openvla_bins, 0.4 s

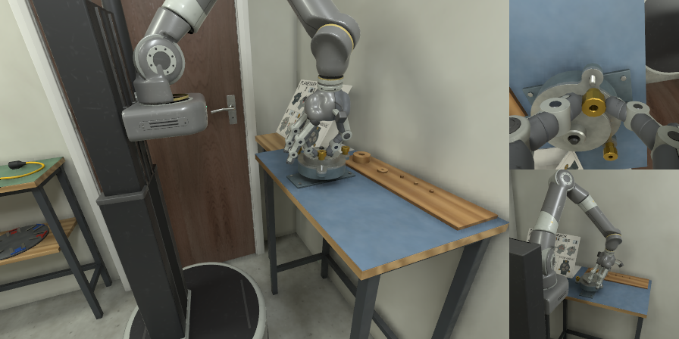R 192 -56 698, 6 81 58, -100 7 -1, 21, tips 0 -24 175, 30 95 176, 0 21 177, -30 94 176. Camera 372, -7 -91 -41

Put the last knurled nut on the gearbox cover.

130 133 129 127 126 131 12 128 128 128 128 128 128 128 128 128 128 128 128
